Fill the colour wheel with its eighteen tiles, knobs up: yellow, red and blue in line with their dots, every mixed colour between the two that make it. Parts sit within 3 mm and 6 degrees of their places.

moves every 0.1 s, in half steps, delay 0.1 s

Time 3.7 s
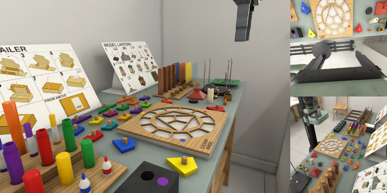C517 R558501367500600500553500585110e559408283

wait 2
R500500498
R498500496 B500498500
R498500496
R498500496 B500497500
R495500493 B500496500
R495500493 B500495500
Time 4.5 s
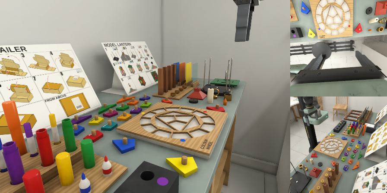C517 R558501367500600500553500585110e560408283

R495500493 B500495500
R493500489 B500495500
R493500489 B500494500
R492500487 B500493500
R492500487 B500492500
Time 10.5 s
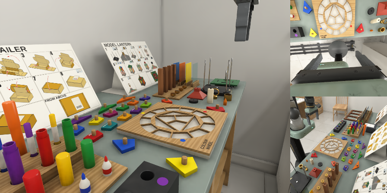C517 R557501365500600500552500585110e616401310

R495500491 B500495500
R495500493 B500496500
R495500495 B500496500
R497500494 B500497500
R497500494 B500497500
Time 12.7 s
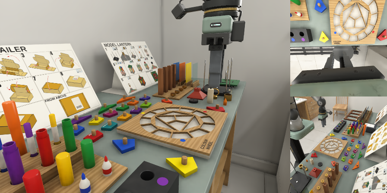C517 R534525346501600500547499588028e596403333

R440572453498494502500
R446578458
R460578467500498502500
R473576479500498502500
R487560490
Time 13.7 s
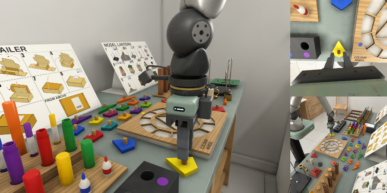C517 R517556332500600500543500590028e560418341

hold
R500510502
R501518504
R499522504
R500522500
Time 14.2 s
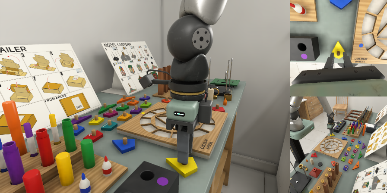C517 R517559332500600500543500590028e559420341

R500516500
R500506500
hold
hold
R500500500500500500472
hold
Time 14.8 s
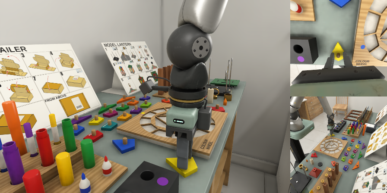C517 R517561332500600500543500590028e556422341

hold
hold
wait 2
R500482500
R500462502
R500448516
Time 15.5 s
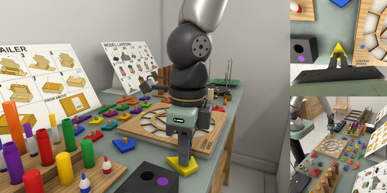C517 R517560332500600500543500590011e557421341

R499444536
R498458563500502498500
R497478585
R496492595500502500500
R496496595500504502500
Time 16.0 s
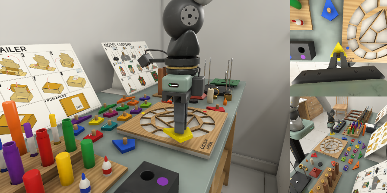C517 R516548346500600500543500590011e568416348

R496500595502504500500
R496502595502504500500e508516549
R496502595
R498504593500502500500
R496512581
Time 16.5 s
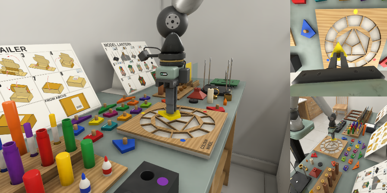C517 R515548373500600500546500589011e571419361

R498522565500502500500
R499528540
R498528516
R499518504
hold
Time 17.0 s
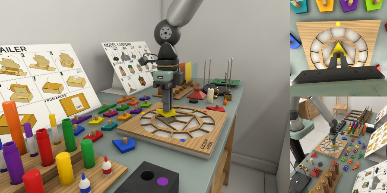C517 R514554387500600500547500588011e569425370

R500502500
hold
hold
hold
R500504500500502500500
R500508500
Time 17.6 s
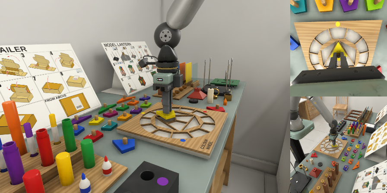C517 R514555388500600500547500588011e568426370

R500508498
R500508500
R500510500
R500512500
hold
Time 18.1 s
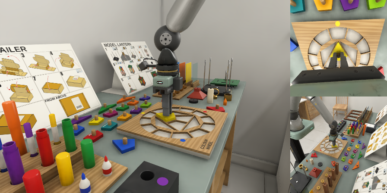C517 R514557387500600500548500588011e567427371

hold
hold
R500500500500500500517
hold
hold
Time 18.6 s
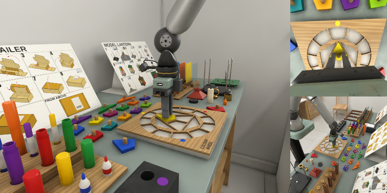C517 R514558387500600500548500588028e567428371

hold
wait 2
R506484503
R515468506500498500500
R538470517500492500500
R564482528500488500500
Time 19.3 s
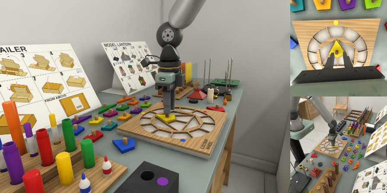C517 R517554388500600500547500588028e569425370

R581490538500486500500
R588496539500484500500
R588500541500484500500
R588500541500484500500
R590500539500484500500
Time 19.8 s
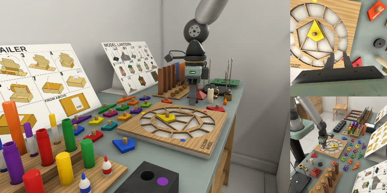C517 R540552399500600500534500594028e584420373

R590500539500484500500
R581504536500484498500
R568508532500486498500
R547514520500492500500
R528516513502496500500
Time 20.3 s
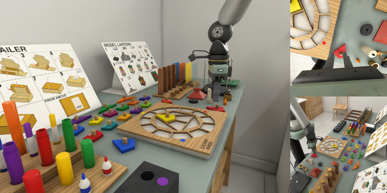C517 R562553409500600500520500598028e599419377

R511512507
hold
R500502500
hold
hold
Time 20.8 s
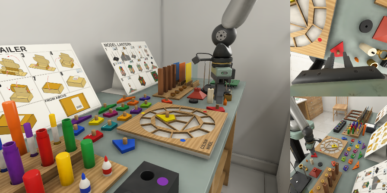C517 R564556410500600501519499598028e600420379

hold
R500510500
R500520498e500514518
R500524498498500500500e499516520
R500522500
R498514500
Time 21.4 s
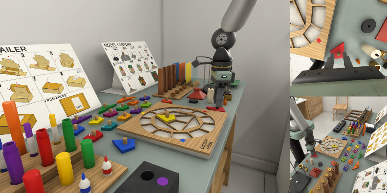C517 R564559410500600500519500598028e599422382

R500506500
hold
hold
R500500500500500500472
hold
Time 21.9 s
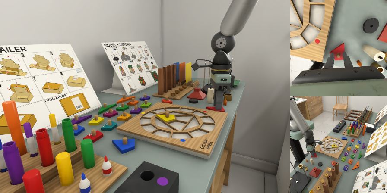C517 R564561410500600500519500598028e598423383

hold
hold
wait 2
R500480500
R498458498500502500500
R489448493500518500500
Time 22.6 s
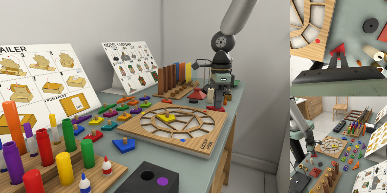C517 R564560410500600500518500598011e599422382

R476450487500536500500
R459462475500560500500
R445476467500580500500
R439490463500590500500
R439496461500592500500
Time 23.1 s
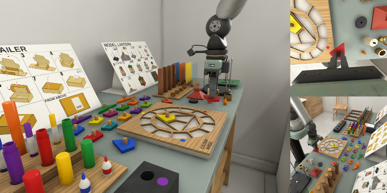C517 R555548405500600500560500580011e595415371

R439500461500594500500
R439500461500594500500
R437502462500594500500e452504472
R439506461500592502500
R445514467500584502500
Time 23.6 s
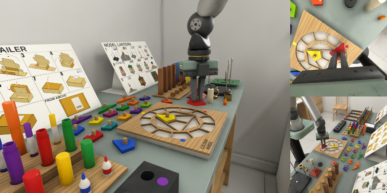C517 R538548394500600500600500502011e579415361

R452518472500570500500
R469526482500544500500
R487528492500522502500
R498520498
R500508500500502500500
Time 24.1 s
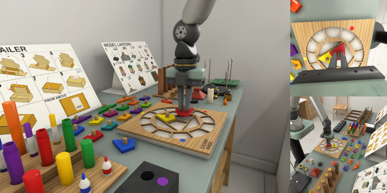C517 R528554387500600500586500450011e568419357

hold
hold
R500500500
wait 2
R500504500
R500508498
R500510498
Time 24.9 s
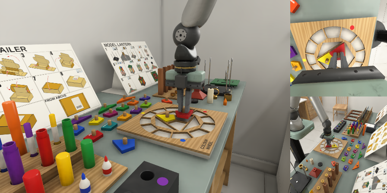C517 R528555387500600500586500449011e567420358

R500510500
R500510500
R500510500
R500508500
hold
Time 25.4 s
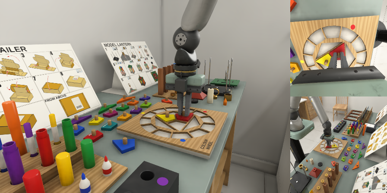C517 R527558387500600500586500449011e565422359

hold
R500500500500500500517
hold
hold
hold
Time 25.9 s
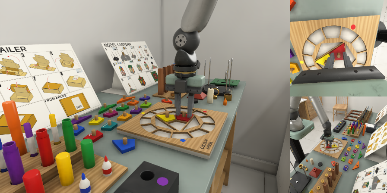C517 R527558387500600500586500449028e565422359

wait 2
R496484497
R487468492500496500500
R464470474500488500500
R440482457500482500500
R427492445500478500500
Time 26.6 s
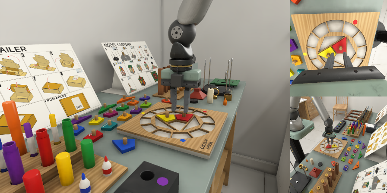C517 R522553383500600500589500454028e566420356

R422496441500476500500
R420500442500476500500
R420500442500476500500
R420500442500474500500
R420500442500474500500e464524486
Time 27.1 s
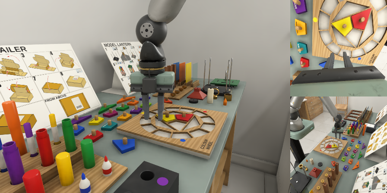C517 R500552366500600500597500476028e556424348

R429504446500478500500
R440508455500482500500
R458514467500486500500
R473516481498492502500
R489512493
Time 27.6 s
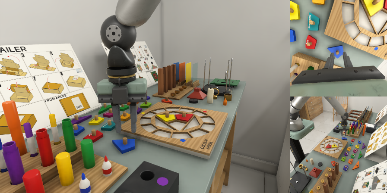C517 R484554354501600500600499494028e546431344

R496506499
R500502500
hold
hold
R502512502
R502522502
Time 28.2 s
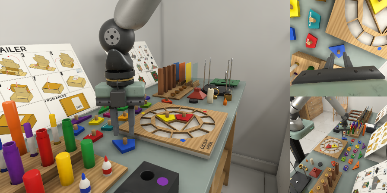C517 R483555354500600500600500494028e545432344

R502524500
R500522500
R500514500
R500506500
R500502500
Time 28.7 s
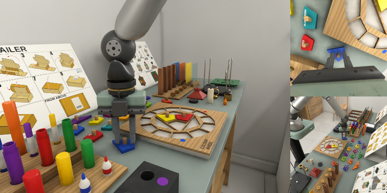C517 R483561354500600500600500494028e543435345

R500502500502500500472
hold
R500498498500500500500
hold
hold
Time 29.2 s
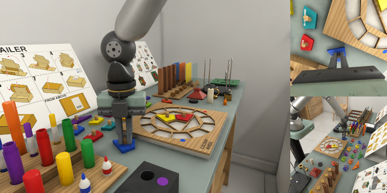C517 R483561354500600500600500494011e543435344

R500500500
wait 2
R500482500
R502462502500498500500
R509452505500488500500
R517452510500472500500
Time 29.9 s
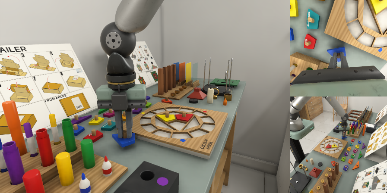C517 R483556354500600500600500496011e545433344

R533460518500450498500
R545472525500432498500
R552486530500422500500
R554494531500416500500
R554498531500414498500
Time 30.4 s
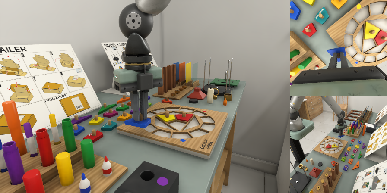C517 R495548360499600500585500553011e556424350

R557500533500414498500e544490549
R557500533500414500500
R556500531500414500500
R556504529500414498500
R554508531500416498500
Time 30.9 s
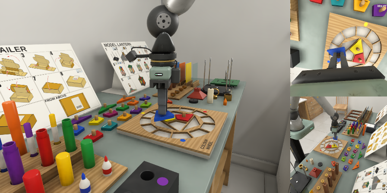C517 R510548369500600500517500599011e568421362

R546514528500426500500
R537520522500440500500
R524526513500462500500
R511526507500484500500
R502518502500494500500
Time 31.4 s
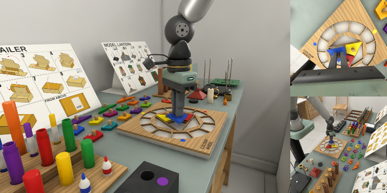C517 R520553375500600500463500593011e576422371

R502508500
hold
hold
hold
R500504500
R498508500
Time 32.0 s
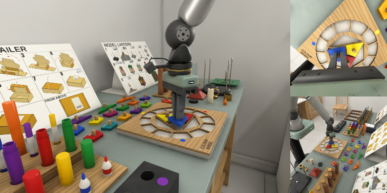C517 R521555375500600500461500592011e575423372

R498510500
R500510500
R500510500
R500510500
R500506500
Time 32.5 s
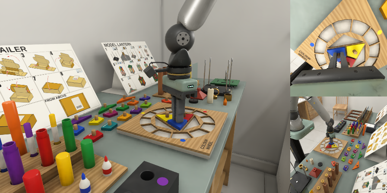C517 R521558375500600500461500592011e573425373

hold
hold
R500500500500500500517
hold
hold
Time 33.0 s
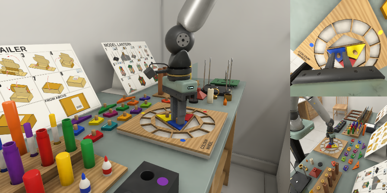C517 R521558375500600500461500592028e572425373

hold
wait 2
R494484503
R482468504
R455470512
R428482519500498500500
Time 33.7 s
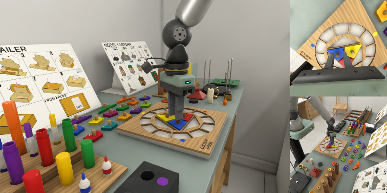C517 R517554376500600500461500592028e574424372

R410492525e465540523
R405498526500498500500e455550524
R403500526500496500500e450552518
R401500527e447554515
R403500526
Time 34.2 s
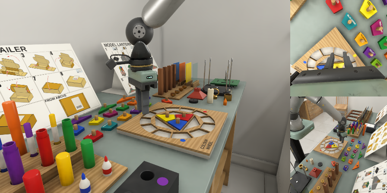C517 R492552383500600500459500591028e563435377

R403502526500498500500
R403502526500496500500
R403502526
R410504525502498502500
R422508522
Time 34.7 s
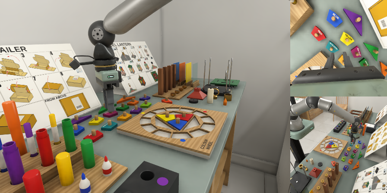C517 R465552390501600499457501590028e547454378

R445514515502498502500
R469516508
R486512504
R496506502
hold
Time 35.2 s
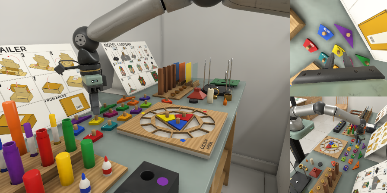C517 R454556393500600500456500590028e538468375

hold
R500510500
R502522500
R500526500
R500522500
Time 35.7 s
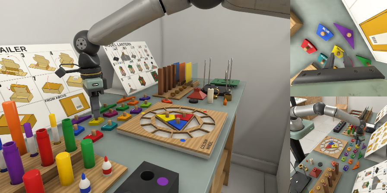C517 R454559393500600500456500590028e537469375

R500514500
R500506500
R500502500
R500500500498500500472
hold
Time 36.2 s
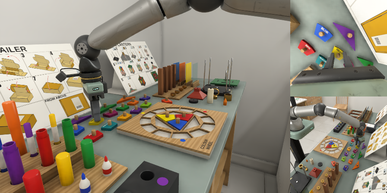C517 R454561393500600500456500590017e537471375

R500500500500500500500
hold
hold
hold
R500482502
R504462501
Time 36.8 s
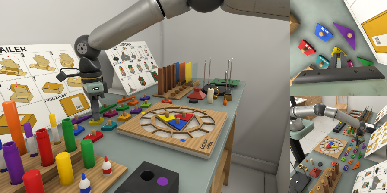C517 R454561393500600500456500590011e537470375

R520446501500502500500
R538442501500506500500e538438515
R565456504500510500500
R585478505500514500500
R596492506498516498500
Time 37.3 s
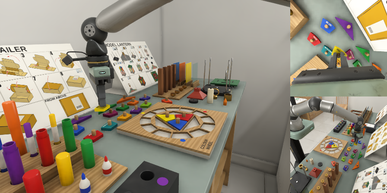C517 R463549394500600501460499592011e545456378

R597498506498514498500
R596500506500514500500
R594502506500514500500
R583512506500512498500
R569524503500512498500
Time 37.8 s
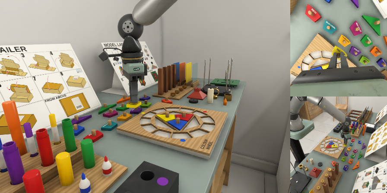C517 R490548396499600500473499596011e563438380

R543528503
R518526502
R504518501
R500508500
hold
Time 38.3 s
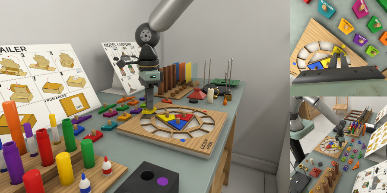C517 R500554396500600500478500598011e566436381

hold
hold
R500506500
R498510500
R498510500
R500508500
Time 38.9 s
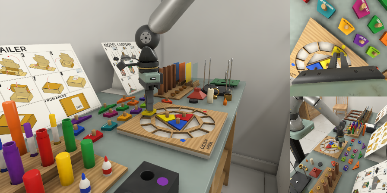C517 R500556396500600500478500598011e566437381

R500510500
R500510500
R500506500
hold
hold
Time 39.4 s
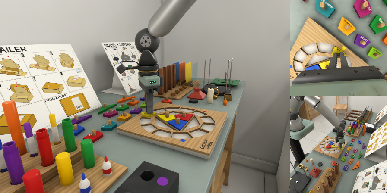C517 R500558397500600500478500598011e565438382

R500500500500502500517
hold
R500500500500500500500
hold
hold
hold
